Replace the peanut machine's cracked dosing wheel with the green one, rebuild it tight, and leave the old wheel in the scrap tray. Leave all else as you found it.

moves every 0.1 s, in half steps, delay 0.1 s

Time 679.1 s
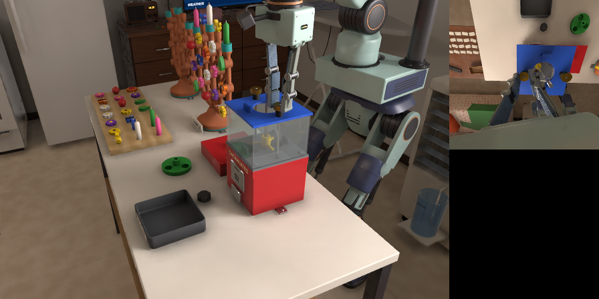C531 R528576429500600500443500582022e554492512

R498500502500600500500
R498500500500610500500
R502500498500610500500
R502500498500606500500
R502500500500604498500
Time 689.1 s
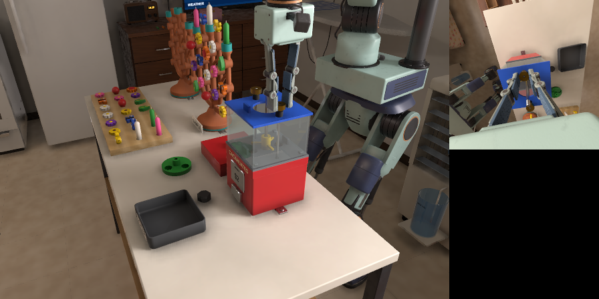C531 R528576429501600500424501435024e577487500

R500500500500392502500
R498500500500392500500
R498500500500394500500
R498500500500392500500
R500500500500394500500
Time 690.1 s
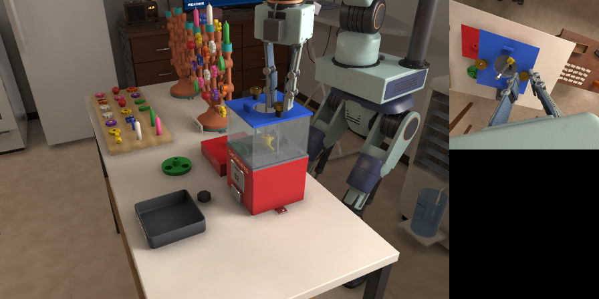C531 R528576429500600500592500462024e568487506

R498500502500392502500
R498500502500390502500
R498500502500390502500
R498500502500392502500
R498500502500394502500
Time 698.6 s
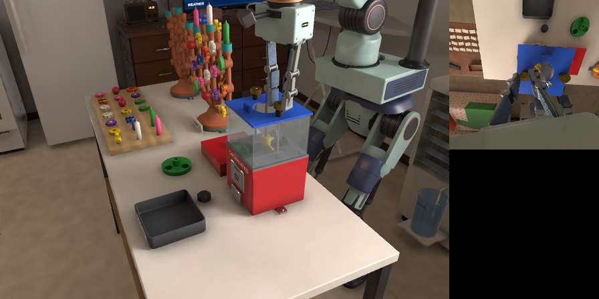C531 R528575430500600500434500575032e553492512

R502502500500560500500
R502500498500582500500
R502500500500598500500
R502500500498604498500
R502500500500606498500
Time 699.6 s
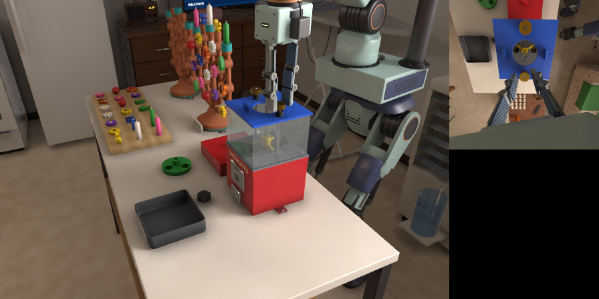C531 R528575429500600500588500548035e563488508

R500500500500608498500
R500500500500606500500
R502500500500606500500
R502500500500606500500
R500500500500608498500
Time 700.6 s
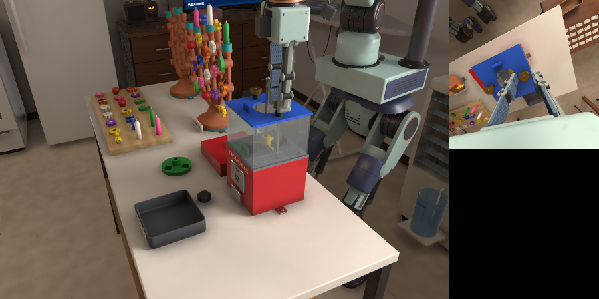C531 R528576429500600500505500400035e573487502

R500500500500606498500
R500500500500604498500
R500500500500606500500
R500500500500606500500
R500500500500604500500
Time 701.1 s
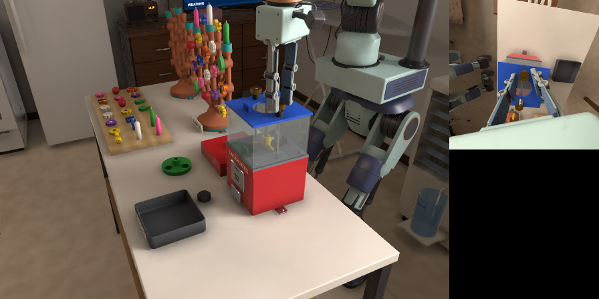C531 R528575429500600500419500441035e578487499

R500500500500596500500
R500500500500580500477
R500500500500554498500
R500500500500528500500
R500500500500506500500
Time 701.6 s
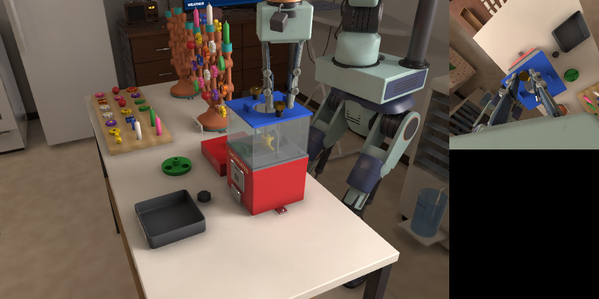C531 R528575429500600500400500501024e581487497

R500500500500488500500
R500500500500464500500
R500500500500442502500
R498500500500420500500
R498500500500404500500
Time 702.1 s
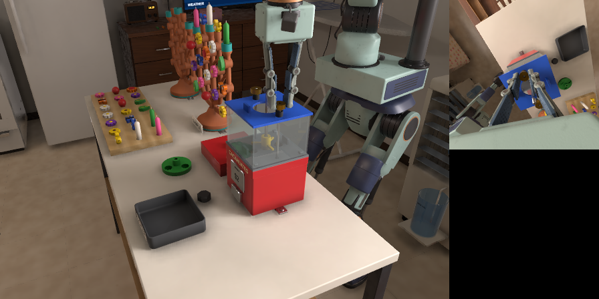C531 R528575429501600500408501460023e579487499

R498500500500398502500
R498498500500394502500
R498498500500396500500
R498498500498396500500
R498498500498396502500
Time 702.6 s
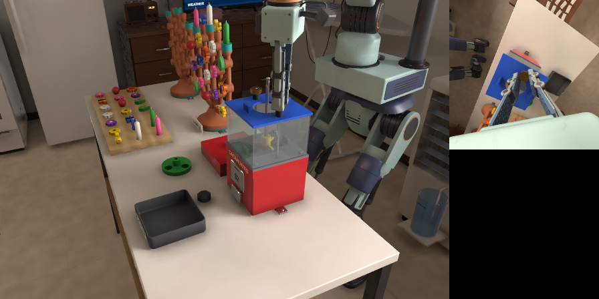C531 R528575429501600500482500402023e574487502

R498498500500396502500
R498498500500396500500
R498498500500396500500
R498498500500396502500
R498496500498394502500
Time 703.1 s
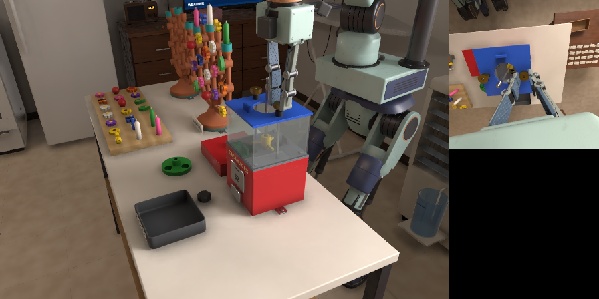C531 R528575429501600501572500431023e570487504

R498496500500396500500
R498496500500394502500
R498496500498398502500
R498496500500398500500
R498496500500394502500e475506513
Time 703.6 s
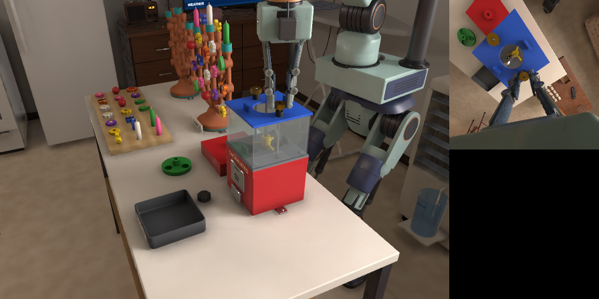C531 R528575429501600501597499522023e565488507

R498496500498396502500
R498496500498396500500
R498496500500396502500
R498496500500396502500
R498496502498398500500
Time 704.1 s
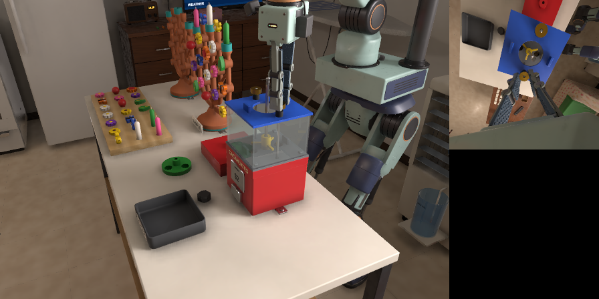C531 R528575429501600501535499594023e559490510

R498496502498406500500
R498494502500424502500
R498494502500456502500
hold
hold
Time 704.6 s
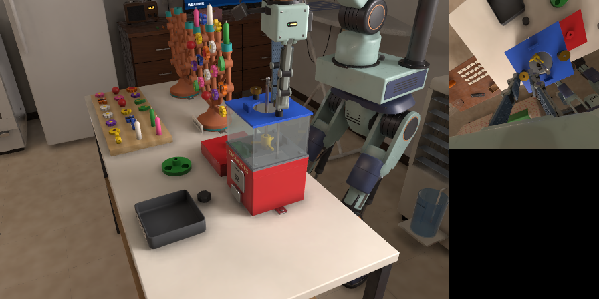C531 R528574429500600500479500598023e556491512

hold
R500496500500500500500
R500488500
R500480502
R498478502500502500500
R490480503500512500500
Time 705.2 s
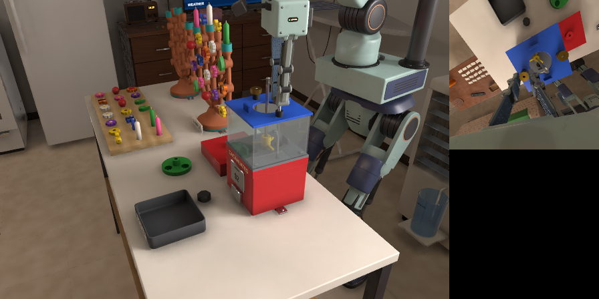C531 R528571430500600500479500598022e557490512

R480482504500524500500
R467486510500538500500
R453492513500552498500
R442500517500566498500
R434506520502574500500
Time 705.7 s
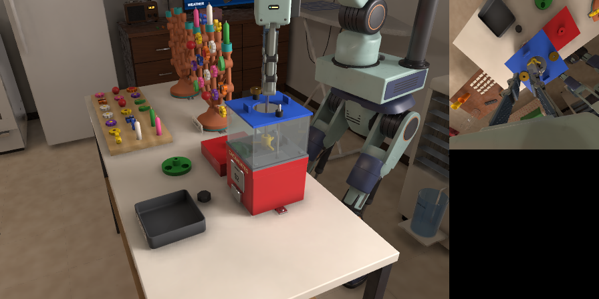C531 R519568432501600500514500599022e556491512

R430512522502578502500
R430522520500578502500
R430532520498578500500
R432544520498576500500
R430560520500578500500
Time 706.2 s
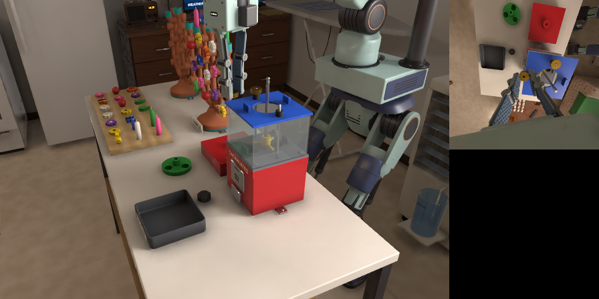C531 R500574438501600500577500564022e550497509

R430574518500578500500
R430584518500578500500
R430584520500576502500
R430586522500578502500
R432586520500576502500
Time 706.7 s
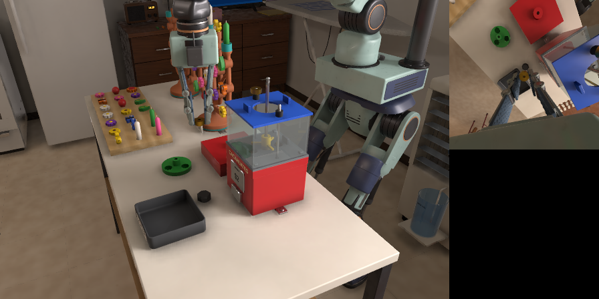C531 R481595444501600500600499495022e541511504

R438592517500570500500
R445596514498560502500
R459600511498546502500
R473598507500530502500
R486592504500516502500
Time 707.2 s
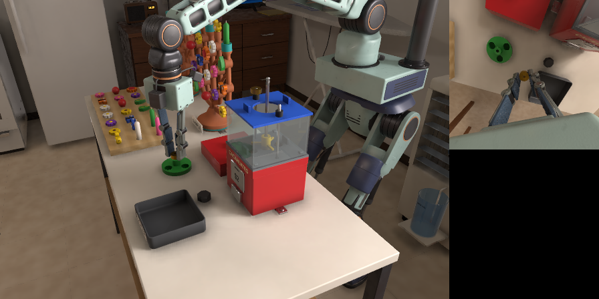C531 R467621448501600500582499443022e533531501

R496576500
R500554500
R500538500
R500524500
R500514500
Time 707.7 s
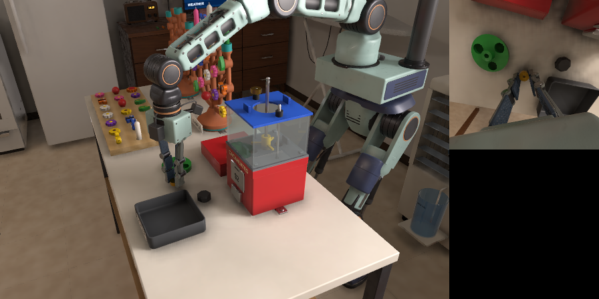C531 R466638448500600500580500439022e531538499

hold
hold
R500502500
R500500500500500498513
hold
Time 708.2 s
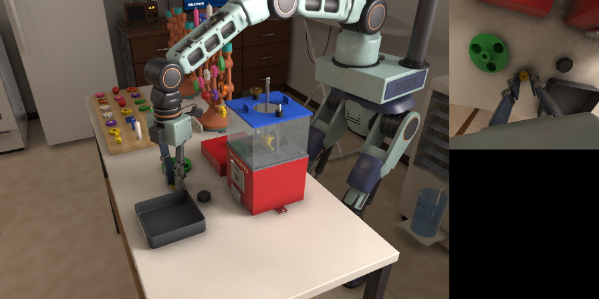C531 R466638448500600500580500439024e531539499

hold
R500498500
hold
hold
hold
R500492500
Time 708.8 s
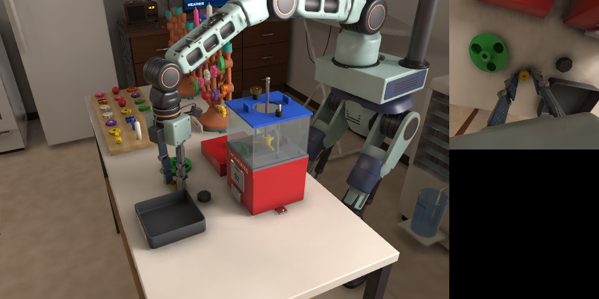C531 R466638448501600500580500439036e531539500

R500480500
R502464500
R502448500
R504434502500504500500
R510424501500510500500
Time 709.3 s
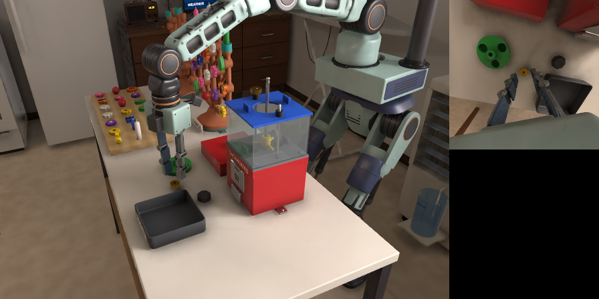C531 R466627448500600500579500439036e532532501

R521416504500518500500
R527410503500524500500
R535406504500532500500
R543406503502538498500
R551404504502546498500
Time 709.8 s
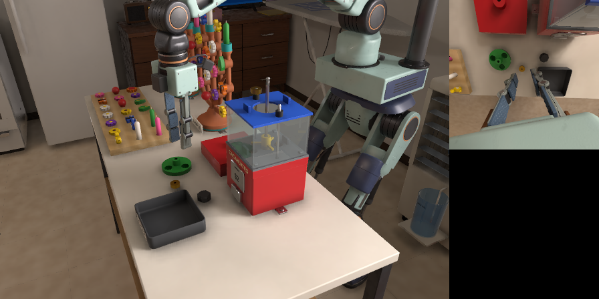C531 R474602449500600500561500420036e541512503

R557406505500554498500
R563412509500560498500
R569418508500566498500
R577428507500570498500
R582438509502576498500e565440523
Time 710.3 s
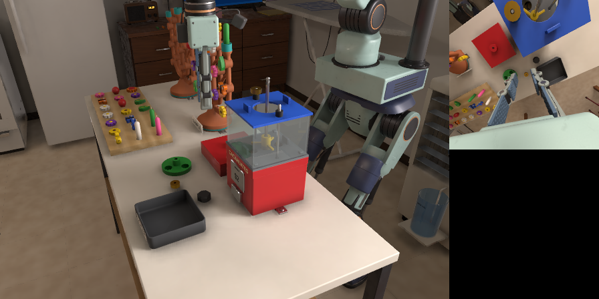C531 R492579451500600499506499400036e558492508

R584454508502578498500
R579468507502576498500
R571480506500568498500
R561488507500558498500
R547496507500546498500
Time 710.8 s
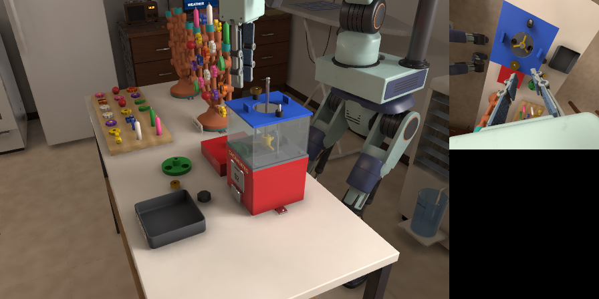C531 R513570453500600500443500418036e574480514

R530500502502530498500
R514502500502516498500
hold
hold
hold
hold
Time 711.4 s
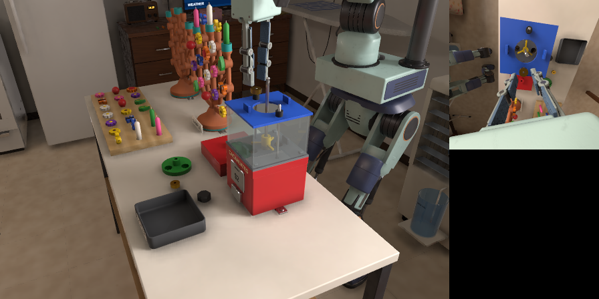C531 R517570453501600500431501427036e576479514

R500506500
R502514500
R502522500500500502500
R502524500
R500520500
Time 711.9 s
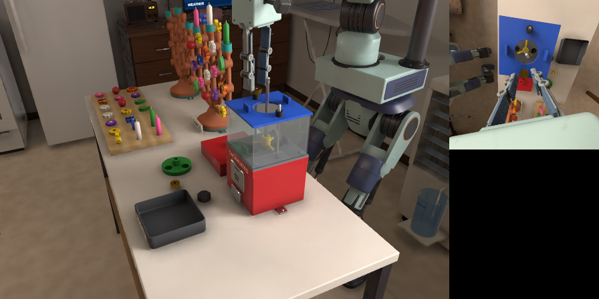C531 R517574453500600500431500427036e576479514

R500516500
R500510500
hold
hold
R500500500498500500476
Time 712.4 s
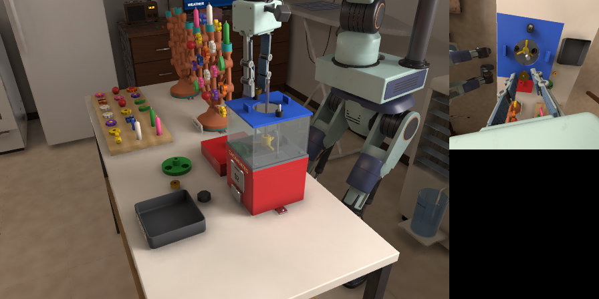C531 R517577453500600500431500427036e576480513

hold
R500500500
hold
hold
hold
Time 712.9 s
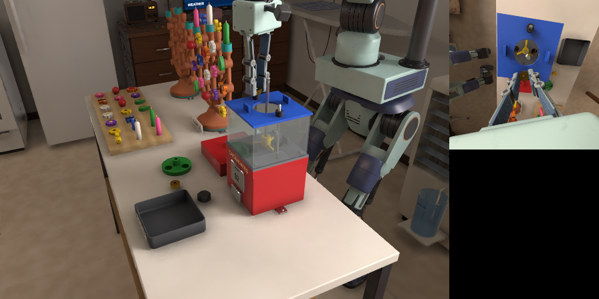C531 R517577453500600500431500427023e576479514

hold
hold
R500500498500472500500
R500500498502442500500
R500500500502418502500
R500500500500402502500
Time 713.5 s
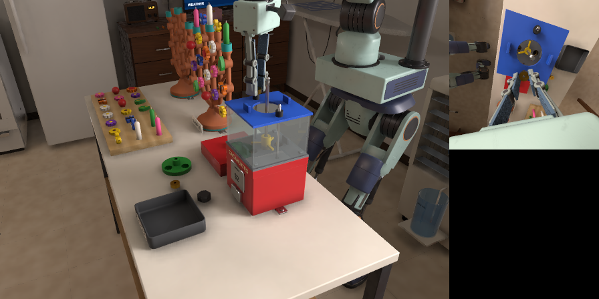C531 R517577453500600500455500411023e575479515

R500500500500398500500
R500500500500398500500
R500500500500396500500
R500500500500396502500
R500500500502396502500
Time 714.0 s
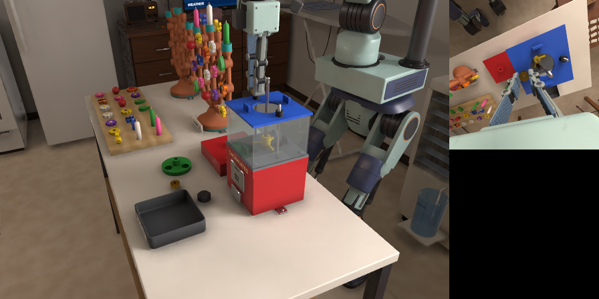C531 R517577453500600500549499413022e571479518

R500500502502398502500
R498500502502396502500
R498500502500394502500
R498500502500398502500
R498500502502398502500
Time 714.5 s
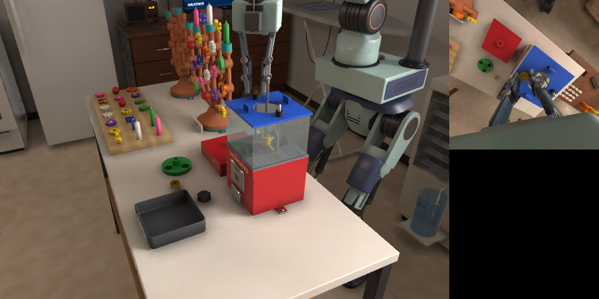C531 R517577453501600499600499492022e568480521

R498500502502396502500
R498500502500396502500
R496500502500396502500
R496500502500396502500
R496500502500398504500
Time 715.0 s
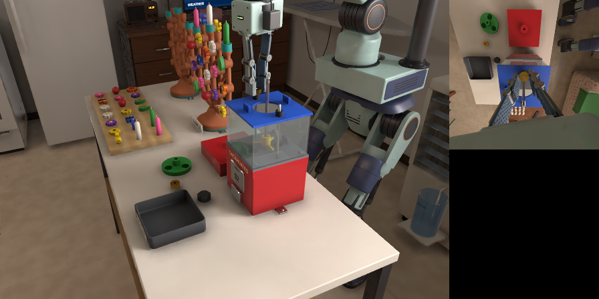C531 R518577453501600500562499579022e563481523

R496500502500396504500
R496500502500396502500
R496500502500398502500
R496500500500408502500
R496500500500422502500e480510514
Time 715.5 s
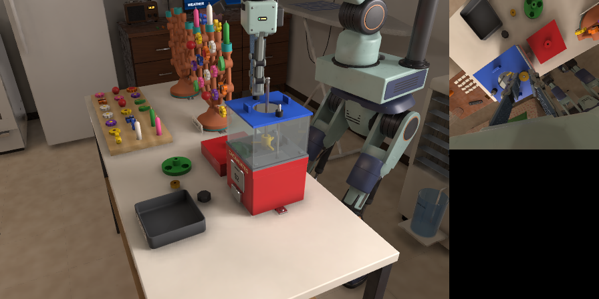C531 R518576453500600500470500595022e559482527

R496500500500456502500
hold
hold
R500500500500500500500
hold
hold
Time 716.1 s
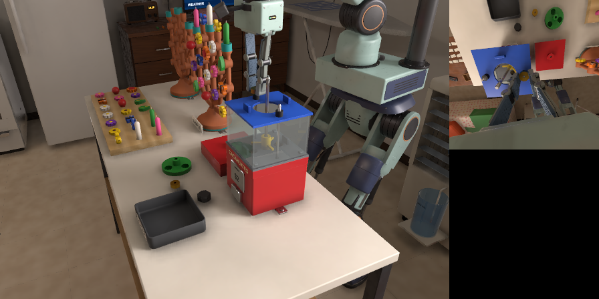C531 R518576453500600500445500583022e557483528

hold
R498500500500506500512
R496500500500514500500
R496500500500534500500
R500500500500558500500
R502500500500582500500
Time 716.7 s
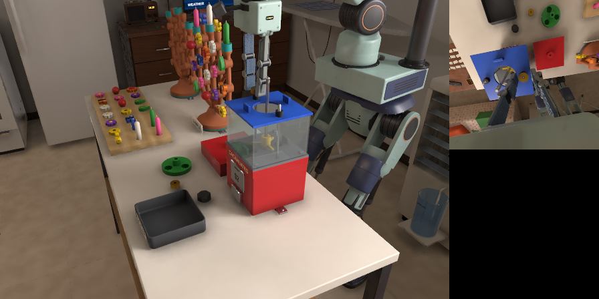C531 R517576453500600500462500592035e559483527

R500500500500598500500
R500500500498604500500
R500500498498606500500
R502500500500606498500
R500500500500608498500
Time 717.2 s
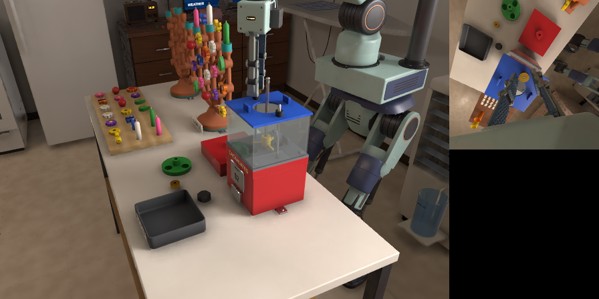C531 R517577453500600500552500585035e564481524

R500500500500604500500
R500500500500606500500
R500500500500606500500
R500500500498606498500
R500500500498606498500
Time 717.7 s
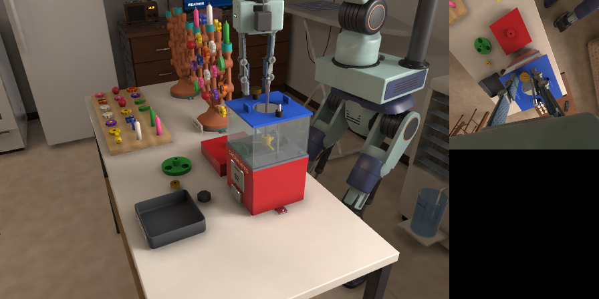C531 R517577453500600500600500502035e568480520

R500500500500606500500
R500500498500604500500
R500500500500604498500
R500500500498608498500
R500500500500606500500
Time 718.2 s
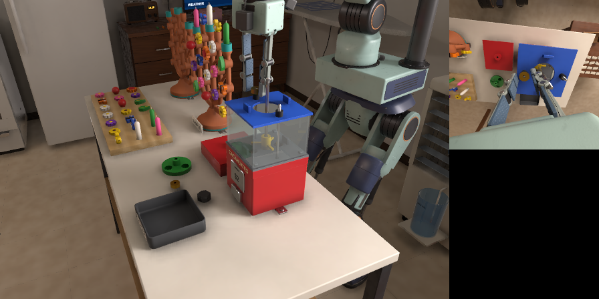C531 R517577453500600500554500416035e572480517

R500500500500604500500
R500500500500606498500
R500500500498604498500
R500500500498606500500
R500500500500608500500
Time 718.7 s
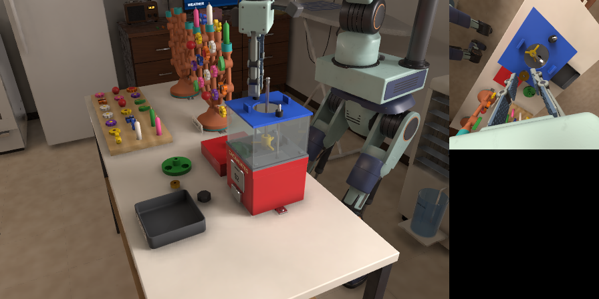C531 R517577453500600500458500409035e575479514

R502500500500604498500
R500500500500604498500
R500500500500604500500
R500500500500594500500
R500500500500580500477
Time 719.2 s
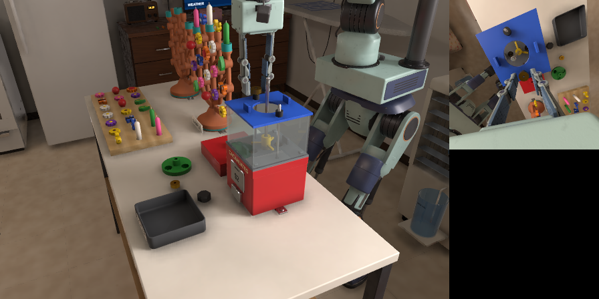C531 R517577453500600500401500485035e579480511

R500500500500554500500
R500500498498528500500
R500500500500506500500
R498500500500490500500
R498500500500464500500
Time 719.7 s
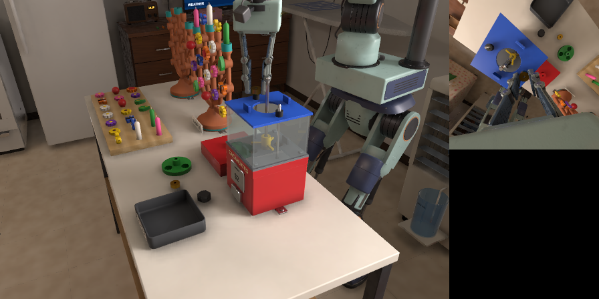C531 R517577453500600500401500517023e579480510

R498500500500440502500
R498500500500418502500
R498500500500402502500
R498500500500396502500
R498500500500394502500
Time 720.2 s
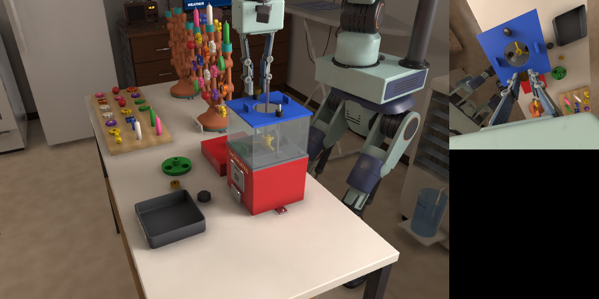C531 R517577453501600500414500449022e577480513

R498500500500394502500
R498500500500392502500
R498500500500394502500
R498500500500394502500
R498500500500394502500
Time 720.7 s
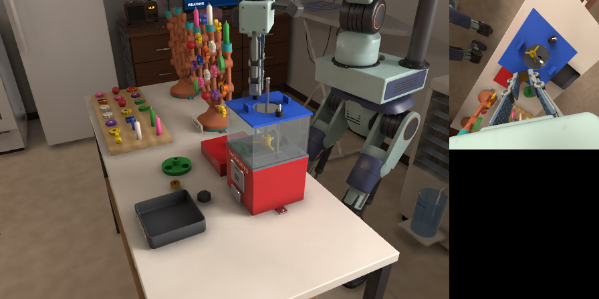C531 R517576453501600500497500400022e573480516

R498500500500394502500
R498500500500394502500
R498500500500394502500
R498500500500392502500
R498500500500392502500
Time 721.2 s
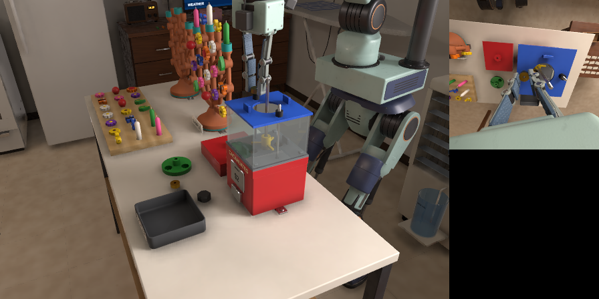C531 R517576453501600500583500444022e570480519

R498500500500394502500
R498500500500396502500
R498500500500396502500
R498500500500392502500
R498500500500394504500
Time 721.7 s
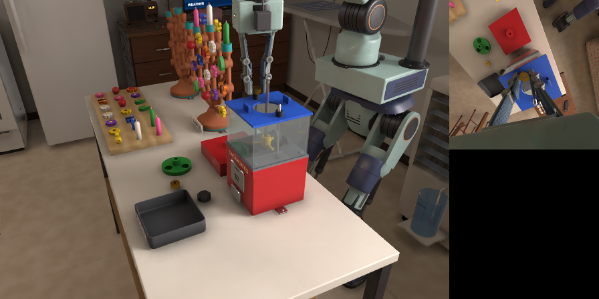C531 R517576453501600500591499541022e566481522

R498500500498394504500e482502520
R498500500498394502500
R498500500500394500500
R498500502500394502500
R498500502500394502500
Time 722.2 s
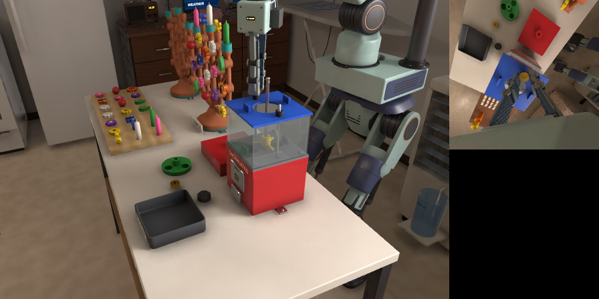C531 R517576453500600500515500599022e561482526

R498500502500404502500
R498500502500420500500
R498500502500456500500
R498500502500486500500
R498500502500498500500
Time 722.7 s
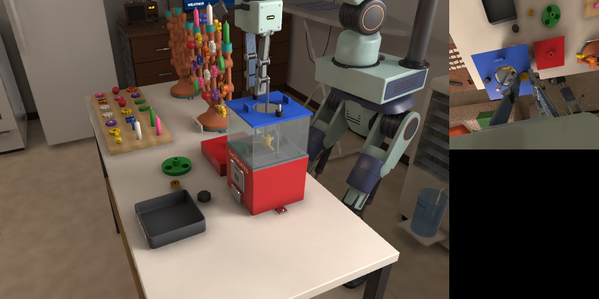C531 R517576453500600500450500587022e558483528

hold
R500500500
hold
hold
hold
R500500500500500500500
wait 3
R500500500500500500512
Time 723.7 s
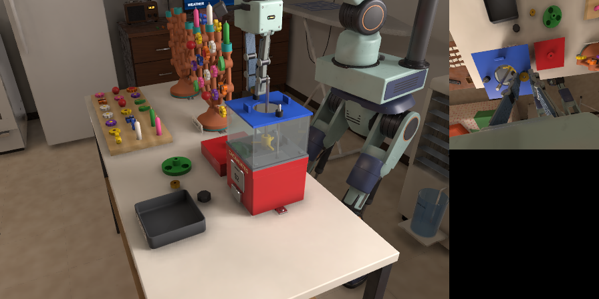C531 R517576453500600500449500586022e558483528

R498500500500506500500
R498500502500514500500
R500500502500534500500
R502500500500558500500
R502500498500582500500
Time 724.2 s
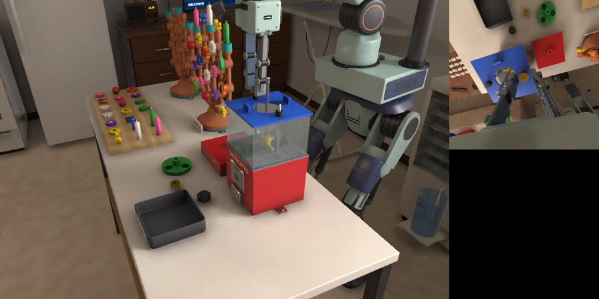C531 R517576453500600500474500596035e559482527

R500500500500598500500
R498498500500604500500
R500500500498606498500
R500500500498608498500
R500500500500606500500
